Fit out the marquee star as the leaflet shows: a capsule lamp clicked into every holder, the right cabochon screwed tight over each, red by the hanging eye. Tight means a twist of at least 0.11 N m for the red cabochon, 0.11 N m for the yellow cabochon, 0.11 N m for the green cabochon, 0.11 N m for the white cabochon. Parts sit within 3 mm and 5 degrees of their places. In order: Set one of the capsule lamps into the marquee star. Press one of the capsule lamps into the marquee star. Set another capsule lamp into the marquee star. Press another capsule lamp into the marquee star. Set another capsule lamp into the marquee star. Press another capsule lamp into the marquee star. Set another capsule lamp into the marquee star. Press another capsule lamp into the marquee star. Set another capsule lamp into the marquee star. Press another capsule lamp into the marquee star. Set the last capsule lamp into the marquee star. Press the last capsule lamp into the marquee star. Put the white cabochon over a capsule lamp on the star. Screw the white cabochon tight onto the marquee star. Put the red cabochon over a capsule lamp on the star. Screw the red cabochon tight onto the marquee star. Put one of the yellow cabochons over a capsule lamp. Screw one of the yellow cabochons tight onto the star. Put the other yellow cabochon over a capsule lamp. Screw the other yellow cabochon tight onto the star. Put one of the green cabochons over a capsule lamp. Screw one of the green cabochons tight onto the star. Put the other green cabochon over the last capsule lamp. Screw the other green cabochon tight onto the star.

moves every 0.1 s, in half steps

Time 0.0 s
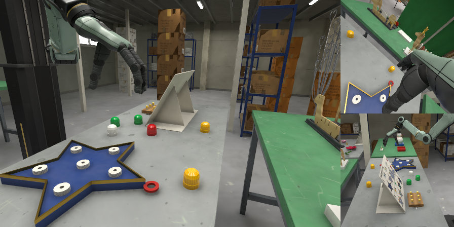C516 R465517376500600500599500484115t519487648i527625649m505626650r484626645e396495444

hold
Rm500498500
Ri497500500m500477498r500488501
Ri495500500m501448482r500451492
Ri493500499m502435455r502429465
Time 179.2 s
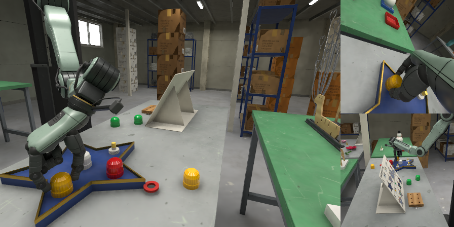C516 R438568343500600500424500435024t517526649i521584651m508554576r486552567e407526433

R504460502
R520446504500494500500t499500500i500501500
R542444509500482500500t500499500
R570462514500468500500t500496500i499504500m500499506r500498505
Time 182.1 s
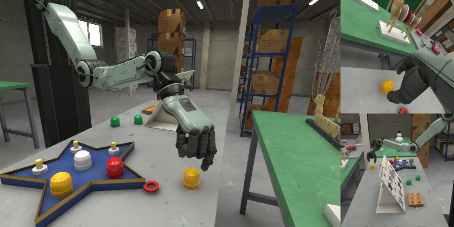C516 R517561359500600500563500422039t520517649i520596650m508552590r486548580e428515433

hold
hold
R500522500
R499544502t500504500i500496500m500500499r500500499
R499552502t500501500i500499500m499500500r500500501
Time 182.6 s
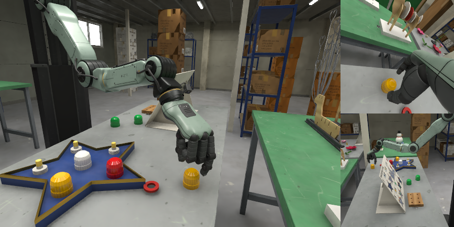C516 R517566359500600500563500422038t520517649i520595650m508552589r486548580e427515433

R500546500t500504500i500496500m500500501r500500501
R500532500t500504500i500495500m500500501
R498516499
R500506500t500504500i500495500r500500499
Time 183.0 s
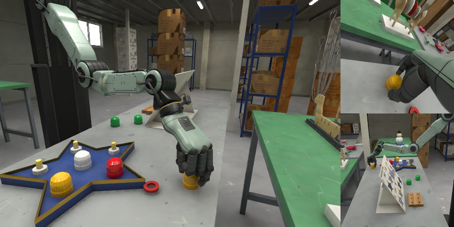C516 R517573359500600500563500422030t520522649i520590650m508552590r486548580e427516433

Rt500504500i500495500
Rt500504500
Rt500504500i500495500
Rt500504500i500495500
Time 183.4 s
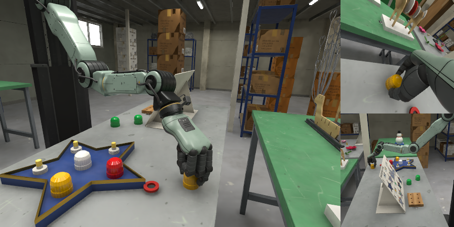C516 R517573359500600500563500422024t520526649i520585650m508552590r486548579e427516434

Rt500501500i500499500
R498498499t500505499i500496499m500500499r500500499
R498486499t501509498i501492498m500499496r500500497
R500470500t500512498i501489498r500500496
R502450501500496500500m500500496
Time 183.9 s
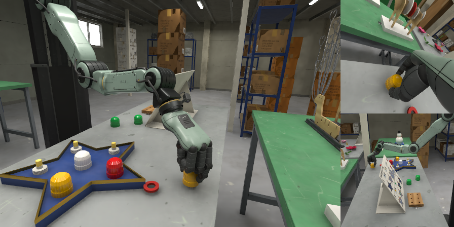C516 R517570359500600500563500422022t520527649i520584650m508552587r486548577e427516434

R500440500500490500500t500512498i501488498m500500496r500500497
R498442499500482500500t501511498m500500496r500500497
R500452500502474501500m500500496r500500497
R500458500502472501500m500500496r500501497
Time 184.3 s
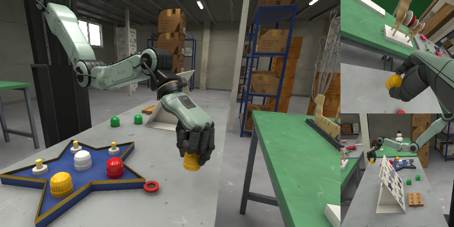C516 R517558359500600500573500431021t519528649i520584650m508552582r486548573e426515431

R501462498500474500500m500500496r500501497
R501468498500482500500
R500476500502488501500m500501497r500501497
R499488502
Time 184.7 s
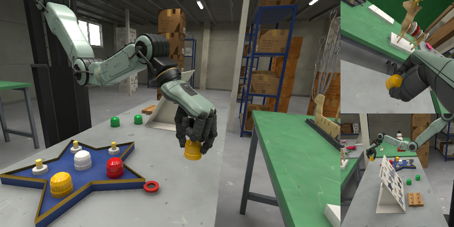C516 R517551359500600500582500443022t519528649i520584650m508552578r486550570e427513428

R500496500500498500500
Rm500501499r500502499
hold
B499500499
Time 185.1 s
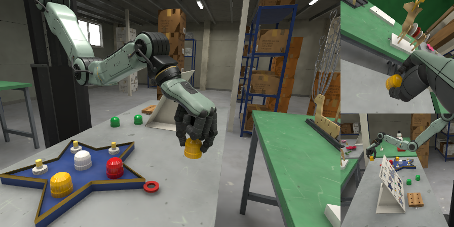C516 R517550359500600500583500444022t519528649i520584650m508554576r486552568e427513428

B492500491
B478500477
R495496502501500498500 B465501464
B458502456
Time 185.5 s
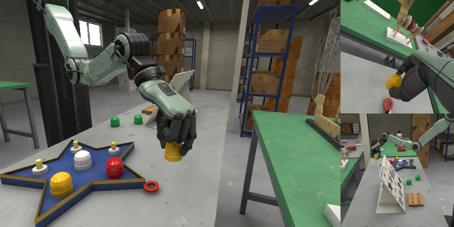C516 R500551356500600500578500437022t519528649i520584650m508554576r486552568e418513432

R492492503 B456502454
B461501461
R505504498 B472501472
B486500486
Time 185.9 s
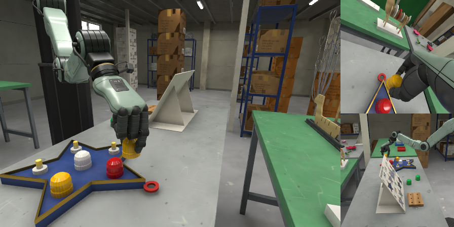C516 R476550356501600500570499429022t519528649i520584650m508554576r486552568e402513440

R505506498
hold
hold
hold
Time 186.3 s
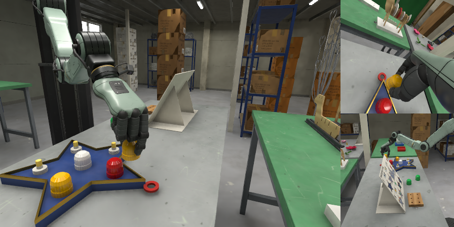C516 R477551356500600500571500429022t519528649i520584650m508554576r486552568e402513441

R499496502
R500498500
hold
hold
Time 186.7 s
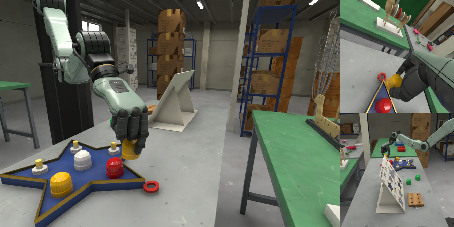C516 R477550356500600500571500429022t519528649i520584650m508554576r486552568e402513441

hold
R492498514500492500500
R484498528500482500500
R476500538500470500500
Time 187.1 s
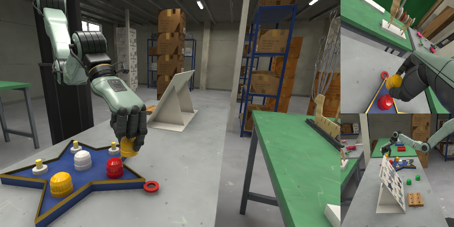C516 R475550360500600500577500436022t519528649i520584650m508554576r486552568e400515442

R473500545500460500500
R472502547500454500500
R473502545502448501500
R473500543502446501500
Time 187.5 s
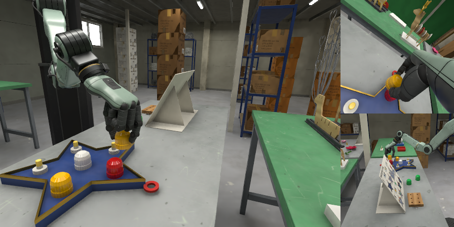C516 R469550370500600499595500468022t519528649i520584650m508554576r486552568e394519444

R473500543503448499500
R473504543503448499500
R474504541502446501500
R473504543502446501500
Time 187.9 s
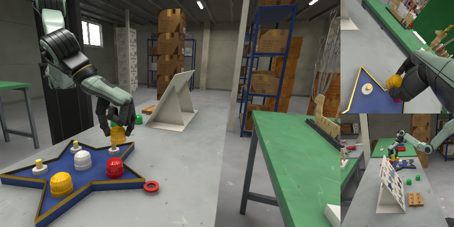C516 R463551380501600499600499508022t519528649i520584650m508554576r486552568e391520443

R474504546502448501500
R473508545502452501500
R473512545502456501500
R479518535502466501500
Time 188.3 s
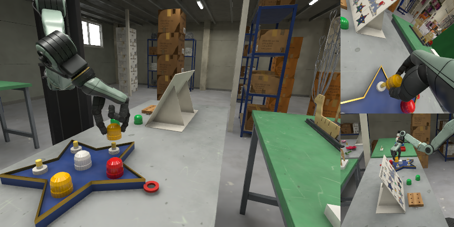C516 R457553390501600499591499542022t519528649i520584650m508554576r486552568e389521444

R486520522501476503500
R493514512501488503500
R498504504502496501500
hold
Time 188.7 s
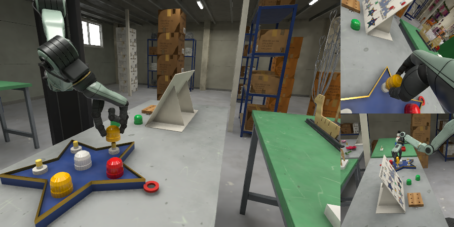C516 R455556392500600500587500549022t519528649i520584650m508554576r486552568e389521444

hold
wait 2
Rt502511498
R501500503
hold
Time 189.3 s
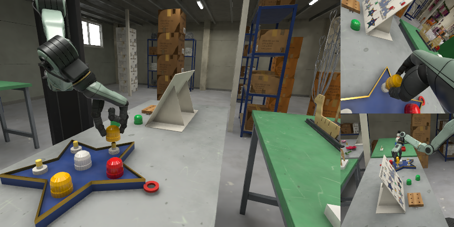C516 R455556392500600500587500549022t520527649i520584650m508554576r486552568e389521444

hold
hold
R498516499
R498530499
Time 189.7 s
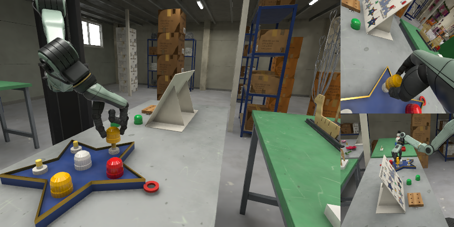C516 R455558392500600500587500549022t520527649i520584650m508554576r486552568e389521445

R498536499
R500532500
R500526500
R500518500
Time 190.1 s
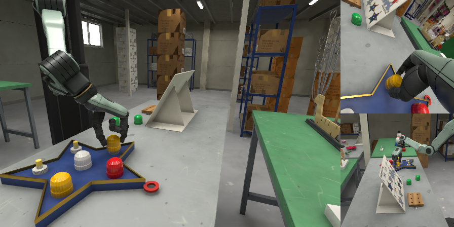C516 R455565392500600500587500549022t520527649i520584650m508554576r486552568e389522446

R500514500
R500512500
hold
hold
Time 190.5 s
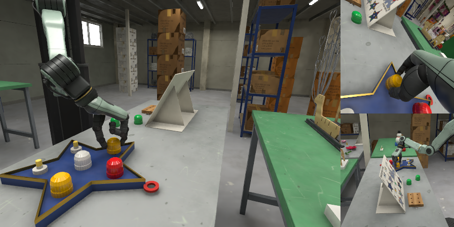C516 R455567392500600500587500549022t520527649i520584650m508554576r486552568e388523446

R499502502500536500500
R499502502500572500500
R499502502500582500500
R499502502500580500500
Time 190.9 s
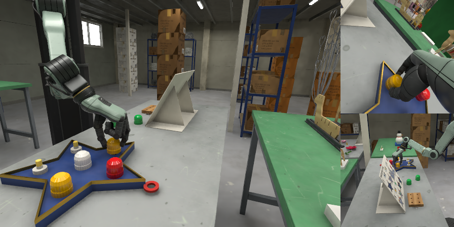C516 R455567392500600500600500501022t519528649i520584650m508554576r486552568e383530456

R499502502500578500500
R499502502498574499500
R499502502498570499500
R499502502500568500500
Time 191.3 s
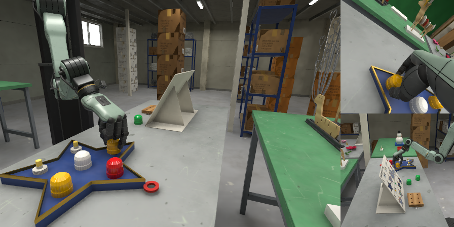C516 R455567392501600500585500447022t519528649i520584650m508554576r486552568e379536468

R501502503499568502500
R501502503499568502500
R499502502497566501500
R499502502499566502500
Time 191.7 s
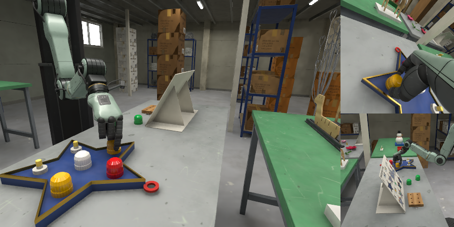C516 R455567392500600500548500412022t520528649i520584650m508554576r486552568e380538475

R501502503500568500500
R502502501500570500500
R499502502499570502500
R499502502501572503500
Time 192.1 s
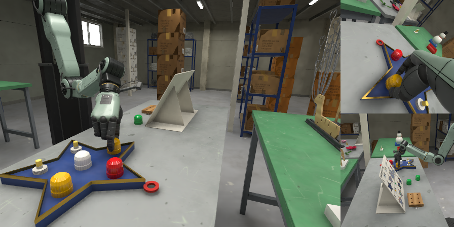C516 R455567392501600500497500400022t520528649i520584650m508554576r486552568e386536475

R502502501501576503500
R502502501501578503500
R501502503501580503500
R501502503502582501500
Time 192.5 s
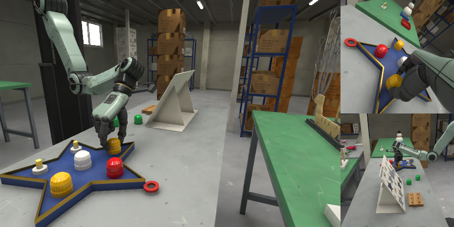C516 R455567392501600499440500420022t520528649i520584650m508554576r486552568e399529469

R502502501502574501500t500508498i501492498
R500500500501546503500t500502500i500497500
R499498502t500499500i500501500
R499498502502490501500
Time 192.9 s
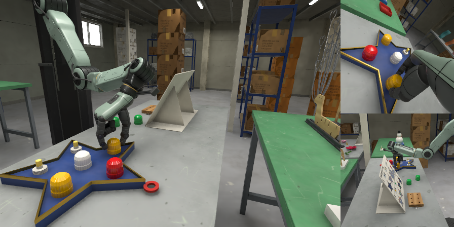C516 R455567392500600500421500439024t519527649i519586650m508554576r486552568e408523464

R499498502500468500500t500499500i500501500
R500500500500444500500t500499500
R500500500500424500500t500496500i500503500
R500500500500418500500t500494500i500506500m500499504r500498504
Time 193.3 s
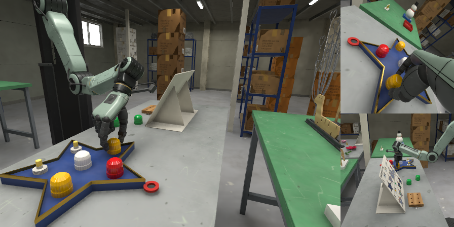C516 R455567392500600500458500409028t519524649i519588650m508554576r486552568e399530469

R500500500500420500500t500495500m500500507r500497507
R500500500499422497500i500503500m500500507r500497508
R498500499499426497500m500500507r500499507
R498500499499428497500i500499500m500499506r500500505
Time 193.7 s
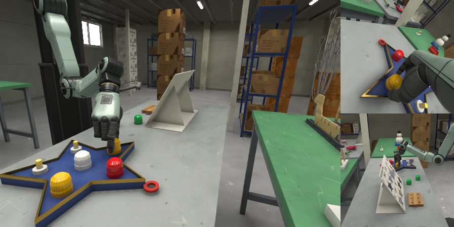C516 R455567392499600500515500401033t519520649i519593650m508553585r486549577e386536475

R500500500501430498500m500499505r500500503
R500500500501432498500m500500503
R500500500501434498500
R500500500501436498500r500500501
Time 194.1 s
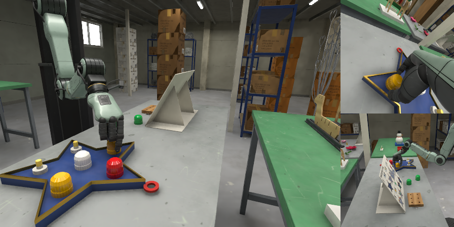C516 R455567392499600500563500422033t519520649i519592650m508552589r486549579e380538474

R501500498501436498500m500500501
R501500498501434498500
R500500500501432498500
R500500500503430499500
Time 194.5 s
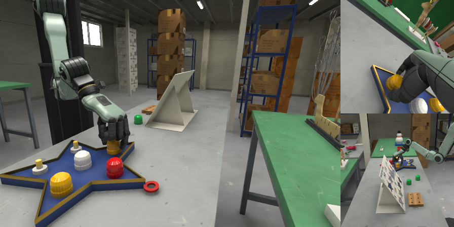C516 R455567392500600499593500463033t519520649i519592650m508552590r486549580e379536468

R501500498503428499500
R501498498503426499500
R500498500502422501500
R500498500502418501500
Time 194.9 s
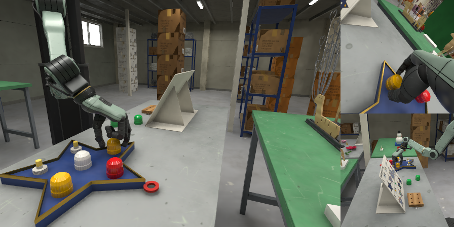C516 R455567392500600499598501521033t519520649i519592650m508552590r486549580e383530455

R500498500502416501500
R500498500502418501500t500504500i500495500
R500498500502418501500t500505500i500494500
R500498500502424501500t500505500i500494500
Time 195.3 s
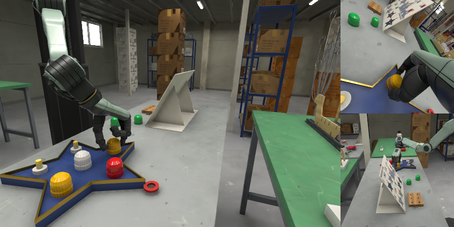C516 R455567392501600499566500575027t519524649i519588650m508552590r486549580e393517441

R502496501502448501500t500504500i501493500
R499496502502472501500t500504500i501493500
R499498502502488501500t500499500i501493500
Rt500503499i500495499
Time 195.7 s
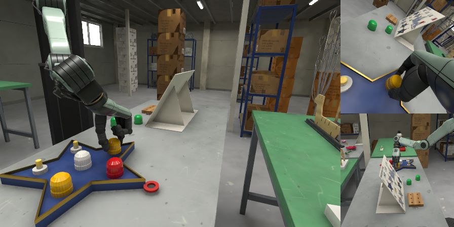C516 R455567392501600500550500587025t520524649i520583651m508552590r486549580e398510436

Rt501508499i501492498m500500497r500500497
Rt501514498i502488497m500499496r500500496
Rt501513498
Rt501514497i502487497m500500496r500500497
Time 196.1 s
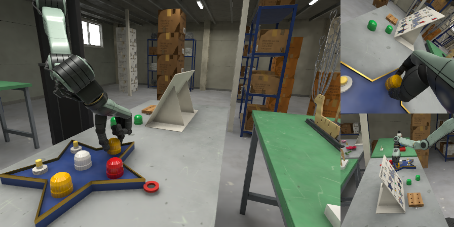C516 R455567392501600500550500586022t520526649i521583650m508551586r486549576e398510435

R500498500499510502500i501487497m500500496r500500497
R500500500499542502500m500500496r500500497
R498500499500570500500t501513498m500500496r500501497
R498498499499580497500m500500496r500501497
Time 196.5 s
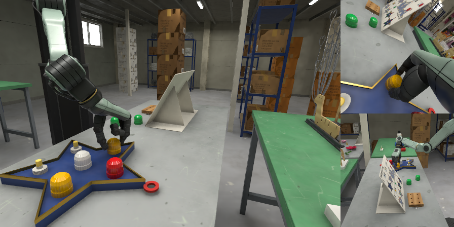C516 R455567392499600500578501562022t520527649i520583650m508552581r486549572e393517441

R498500499499584497500
R500500500500584500500m500501497r500501497
R499500502500582500500
R499500502498582499500
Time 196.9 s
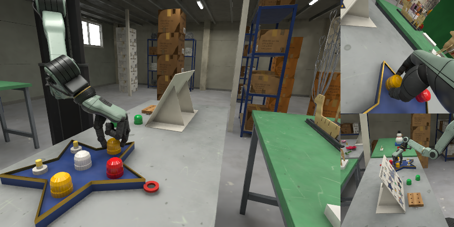C516 R456567392500600500600500503022t519527649i520583650m508553577r486551569e384530455

R497500501498578499500m500501498r500501498
R497500501498572499500
R499500502498570499500
R499500502500568500500
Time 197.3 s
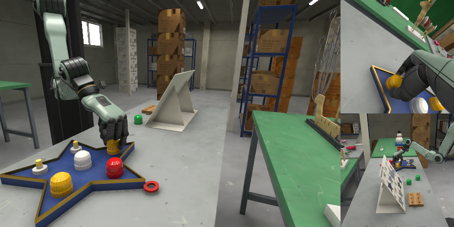C516 R455567392500600500586500449023t519527649i520583650m508554576r486551568e379536468

R499500502500566500500
R499500502497566501500
R499500502497566501500
R499500502499566502500
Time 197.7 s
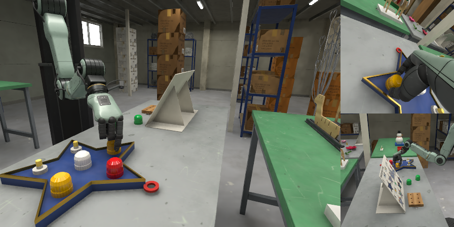C516 R455567392501600500550500414023t519527649i520584650m508554576r486551567e380538475

R499500502499564502500
R499500502499566502500
R499500502499570502500
R499500502499572502500
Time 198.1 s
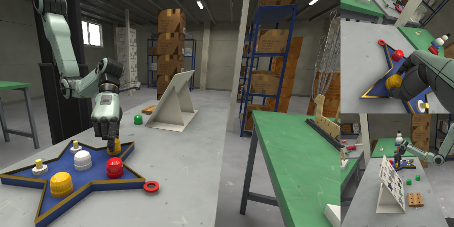C516 R455567392501600500501500400022t520527649i520584650m508554576r486551567e386536475

R499500502502576501500
R501500503502580501500
R501500503501582503500
R501500503501582503500
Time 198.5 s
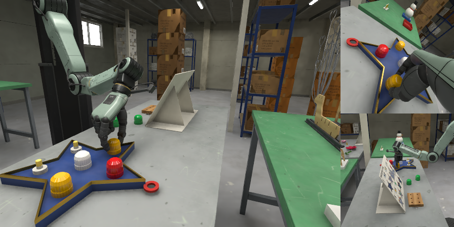C516 R455567392501600500443500418023t520527649i520584650m508554576r486551567e398530470

R501500503501578503500t501509498i502488498
R501498503501552503500t500503499i500495499
R501498503501522503500t500499500i500501500
R499498502502494501500
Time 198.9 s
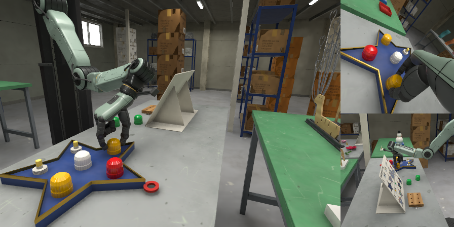C516 R455567392500600499421500439024t520526649i519585651m508554576r486551567e408523464

R499498502502472501500t500499500
R500500500500448500500t500499500i500500499
R500500500500428500500t500497500i500502500
R500500500500420500500t500494500i500506499m500499503r500499503
